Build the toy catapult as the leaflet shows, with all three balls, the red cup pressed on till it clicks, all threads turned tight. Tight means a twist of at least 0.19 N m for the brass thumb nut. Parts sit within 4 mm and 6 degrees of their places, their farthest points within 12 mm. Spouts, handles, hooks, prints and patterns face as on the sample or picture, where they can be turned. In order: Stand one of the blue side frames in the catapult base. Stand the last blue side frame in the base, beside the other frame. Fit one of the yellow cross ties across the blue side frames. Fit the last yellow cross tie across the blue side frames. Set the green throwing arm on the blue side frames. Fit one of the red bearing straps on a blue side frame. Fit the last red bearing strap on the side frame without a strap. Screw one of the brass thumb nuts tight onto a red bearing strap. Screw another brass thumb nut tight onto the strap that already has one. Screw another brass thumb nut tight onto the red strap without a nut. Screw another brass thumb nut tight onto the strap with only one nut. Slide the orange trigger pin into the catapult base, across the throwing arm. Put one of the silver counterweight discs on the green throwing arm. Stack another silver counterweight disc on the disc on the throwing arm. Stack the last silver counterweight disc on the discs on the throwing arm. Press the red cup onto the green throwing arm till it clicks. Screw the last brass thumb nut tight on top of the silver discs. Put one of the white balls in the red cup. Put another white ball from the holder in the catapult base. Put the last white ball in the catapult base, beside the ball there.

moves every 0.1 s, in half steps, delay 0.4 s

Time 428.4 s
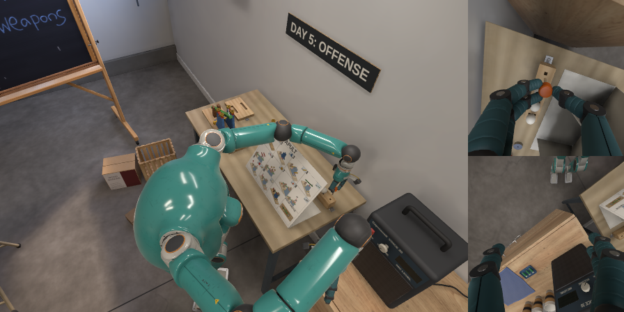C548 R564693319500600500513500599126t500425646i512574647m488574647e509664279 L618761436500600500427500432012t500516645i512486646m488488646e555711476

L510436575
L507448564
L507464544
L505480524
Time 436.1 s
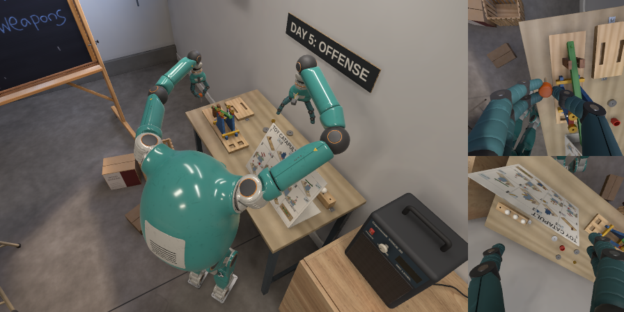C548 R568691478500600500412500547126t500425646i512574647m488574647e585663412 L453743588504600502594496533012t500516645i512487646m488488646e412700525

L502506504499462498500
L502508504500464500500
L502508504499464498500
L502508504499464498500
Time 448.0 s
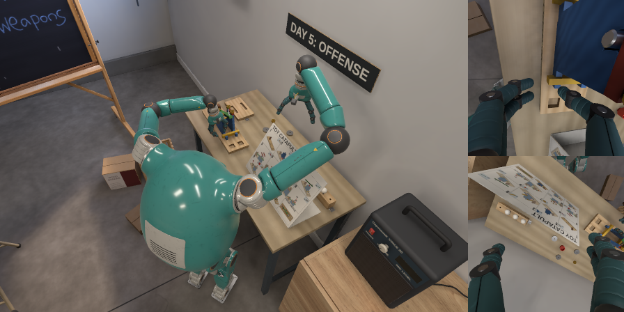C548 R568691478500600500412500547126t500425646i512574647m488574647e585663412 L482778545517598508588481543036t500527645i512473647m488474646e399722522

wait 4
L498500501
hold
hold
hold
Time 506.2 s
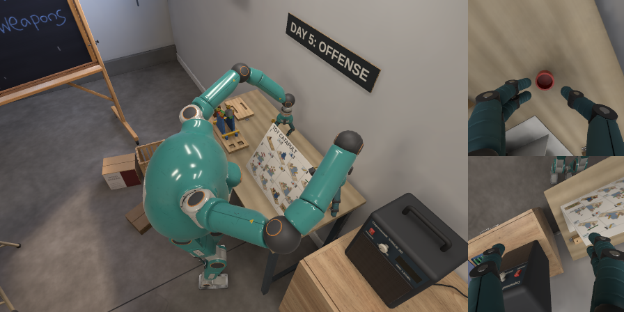C548 R578691380500600500491500600126t500425646i512574647m488574647e532663329 L573782545500600500598500480046t500532646i512469647m488469647e510683546

L500510500500524500500
L500514500
L500510500
L500504500
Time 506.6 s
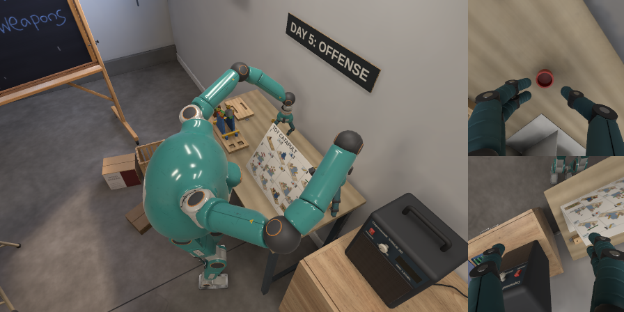C548 R578691380500600500491500600126t500425646i512574647m488574647e532663329 L573779545500600500592500462046t500532646i512469647m488469647e509682546

hold
hold
L500514500
L500526500
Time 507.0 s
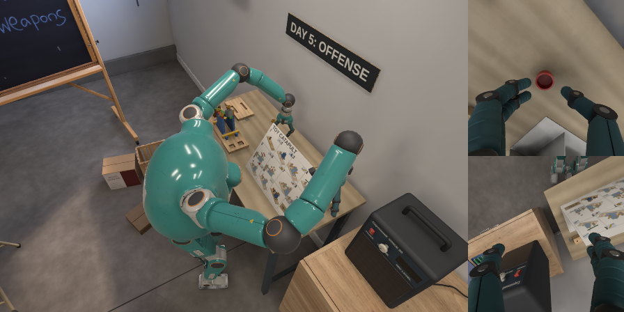C548 R578691380500600500491500600126t500425646i512574647m488574647e532663329 L573781545500600500590500456046t500532646i512469647m488469647e510683546

L498522500
hold
L498502500
hold
L500500500
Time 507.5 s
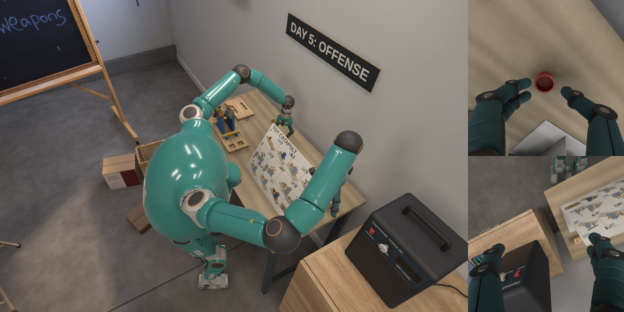C548 R578691380500600500491500600126t500425646i512574647m488574647e532663329 L573785545500600500590500456046t500532646i512469647m488469647e511685546

hold
L500500500t500496500i500504500m500505500
L498504500t500495500i500505500
Lt500495500i500505500m500505500
Lt500495500i500505500m500505500
Lt500495500i500505500m500505500
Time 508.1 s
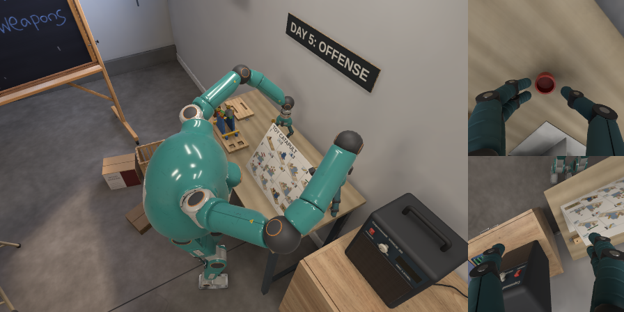C548 R578691380500600500491500600126t500425646i512574647m488574647e532663329 L573786545500600500590500456046t500532646i512469647m488469647e511685546

Lt500495500i500505500m500505500
Lt500495500i500505500m500505500
Lt500495500i500505500m500505500
Lt500495500i500505500m500505500
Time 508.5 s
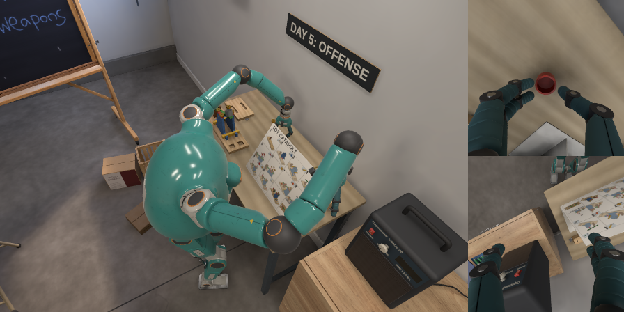C548 R578691380500600500491500600126t500425646i512574647m488574647e532663329 L572786545500600500590500456035t500527646i512475647m488475647e511685546

Lt500495500i500505500m500506500
Lt500495500i500505500m500506500
Lt500495500i500505500m500506500
Lt500495500i500505500m500506500
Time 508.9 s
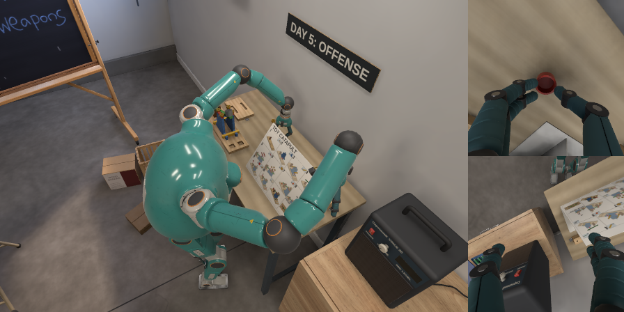C548 R578691380500600500491500600126t500425646i512574647m488574647e532663329 L572786545500600500590500456023t500520646i512480647m488481647e511685546

L500502500500500498500t500495500i500505500m500506500
Lt500495500i500505500m500506500
Lt500495500i500505500m500506500
Lt500495500i500506500
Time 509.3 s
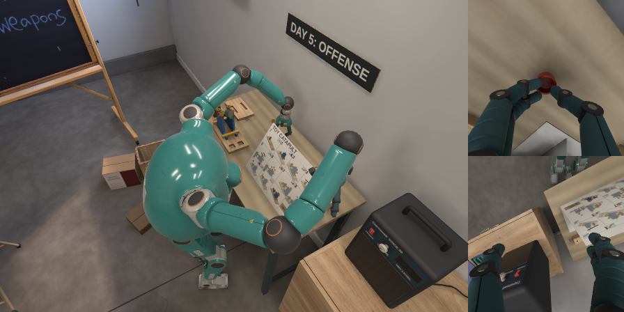C548 R578691380500600500491500600126t500425646i512574647m488574647e532663329 L572786545500600500590500456011t500514646i512486647m488487647e511685546

Lt500497499i500503499m500503499
Lt500493497i500506497m500506497
Lt500490495i500507496m500508496
Lt500489495i500508497m500509496
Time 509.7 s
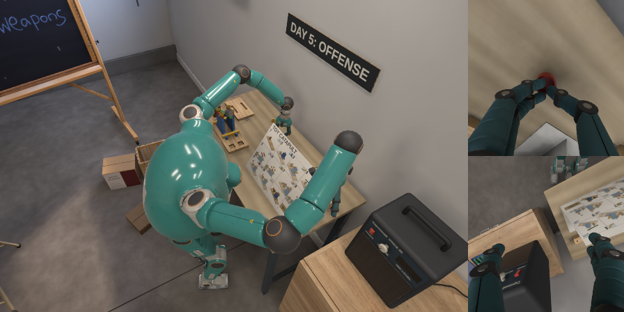C548 R578691380500600500491500600126t500425646i512574647m488574647e532663329 L572786545501600500590499456000t500508646i512492647m488494647e511685546

Lt500493496i500505498m500506497
Lt500504500i500495501m500495500
Lt500520501i500481501m500480501
Lt500527502i500477501m500478501
Lt500523501i500478501m500477501
Lm500486500
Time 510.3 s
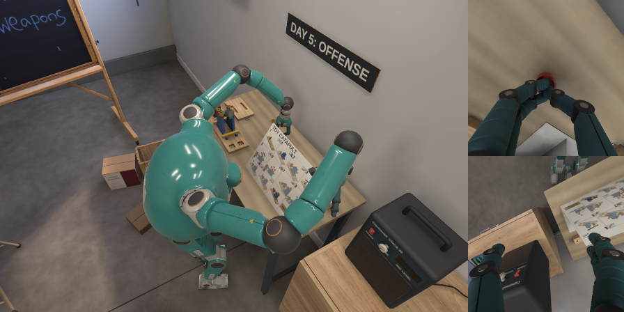C548 R578691380500600500491500600126t500425646i512574647m488574647e532663329 L572786545501600500590499456000t500504644i512496646m488497646e511685546

Li500493500
hold
hold
hold
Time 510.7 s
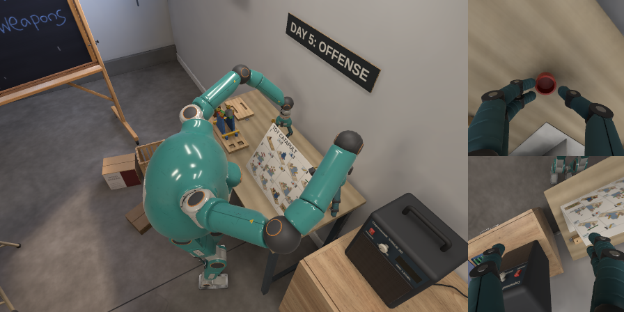C548 R578691380500600500491500600126t500425646i512574647m488574647e532663329 L572786545501600500590499456038t500529646i512474647m488474647e511685546

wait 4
L500498500
L500488500
L502480500500500502500
L502478500
L502482500
L502490500
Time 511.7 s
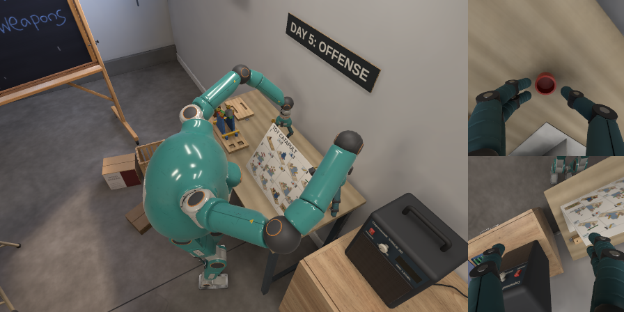C548 R578691380500600500491500600126t500425646i512574647m488574647e532663329 L572786545501600500590499456046t500532646i512469647m488469647e510685546

hold
hold
hold
L500488500
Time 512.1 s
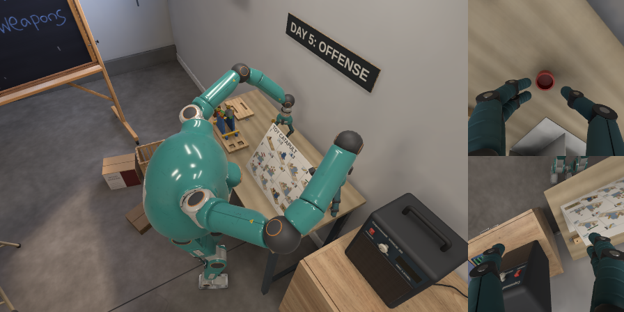C548 R578691380500600500491500600126t500425646i512574647m488574647e532663329 L573782545500600500590500456046t500532646i512469647m488469647e510683546

L500478500
L500494500
L500516500
L500518500
hold
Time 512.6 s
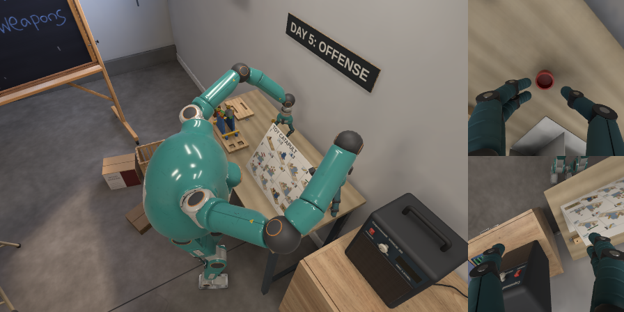C548 R578691380500600500491500600126t500425646i512574647m488574647e532663329 L573781545500600500590500456046t500532646i512469647m488469647e509683546

hold
hold
L500514500
L500526500
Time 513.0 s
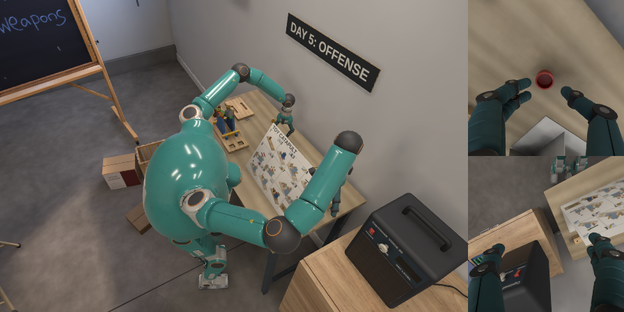C548 R578692380500600500491500600126t500425646i512574647m488574647e532663329 L573781545500600500590500456046t500532646i512469647m488469647e510683546

L498522500
L498510500
hold
L500500500
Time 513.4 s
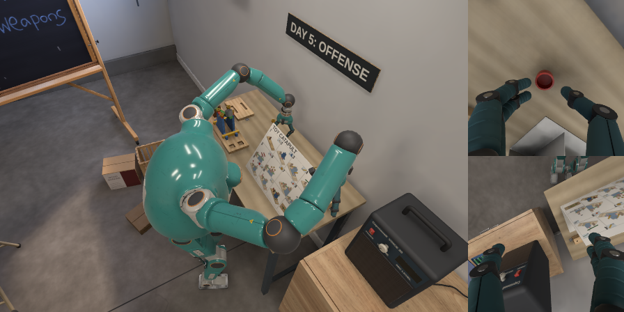C548 R578691380500600500491500600126t500425646i512574647m488574647e532663329 L573783545500600500590500456046t500532646i512469647m488469647e510683546

hold
hold
L498504500t500496500i500505500m500505500
Lt500495500
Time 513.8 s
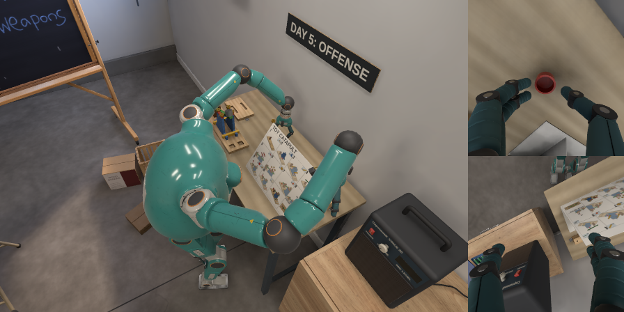C548 R578691380500600500491500600126t500425646i512574647m488574647e532663329 L573786545500600500590500456046t500532646i512469647m488469647e511685546

Lt500495500i500506500m500506500
L500500500500500498500t500495500i500506500m500506500
Lt500495500i500506500m500506500
Lt500495500i500506500m500506500
Lt500495500i500506500m500506500
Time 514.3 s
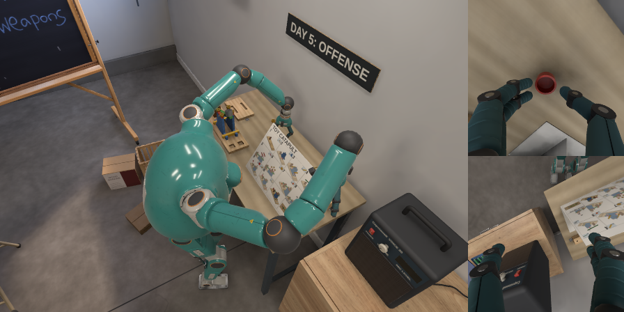C548 R578691380500600500491500600126t500425646i512574647m488574647e532663329 L572786545500600500590500456040t500529646i512472647m488472647e511685546

Lt500495500i500506500m500506500
Lt500495500i500506500m500506500
Lt500495500i500506500m500506500
Lt500495500i500506500m500506500
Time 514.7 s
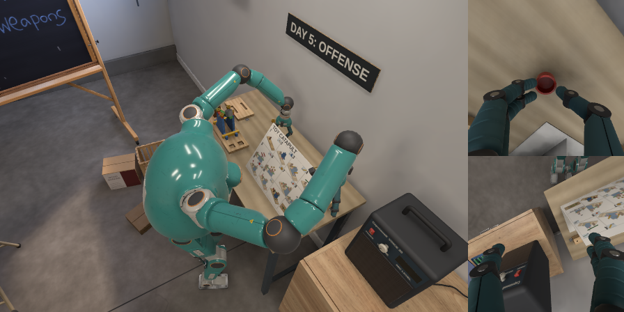C548 R578691380500600500491500600126t500425646i512574647m488574647e532663329 L572786545501600500590499456027t500523646i512479647m488479647e511685546

Lt500495500i500506500m500506500
L500502500t500495500i500506500m500506500
Lt500495500i500506500m500506500
Lt500495500i500505500m500505500
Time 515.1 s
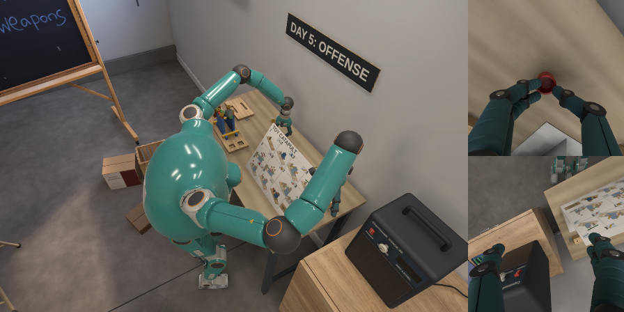C548 R578691380500600500491500600126t500425646i512574647m488574647e532663329 L572786545501600500590499456014t500517646i512486647m488486647e511685546

Lt500495500
Lt500499499i500502499m500502499
Lt500496498i500504498m500504498
Li500503498m500503498
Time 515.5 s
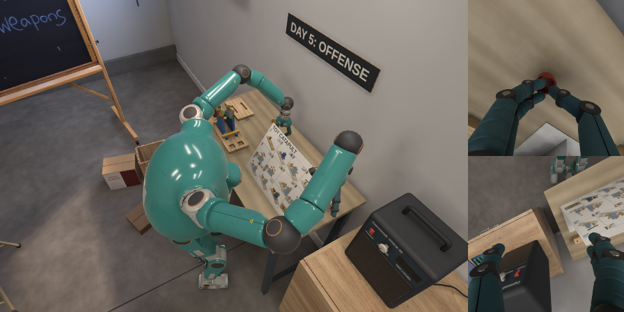C548 R578691380500600500491500600126t500425646i512574647m488574647e532663329 L572786545501600500590499456002t500511646i512493647m488493647e511685546

Lt500506500i500492500m500492500
Lt500519501i500479501m500479501
Lt500524501i500474501m500474501
Li500479500m500479500
Lt500510500
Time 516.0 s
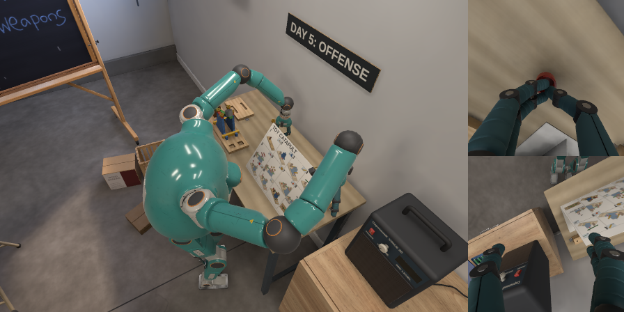C548 R578691380500600500491500600126t500425646i512574647m488574647e532663329 L572786545501600500590499456000t500507645i512497646m488497646e511685546

Li500495500m500495500
hold
hold
hold
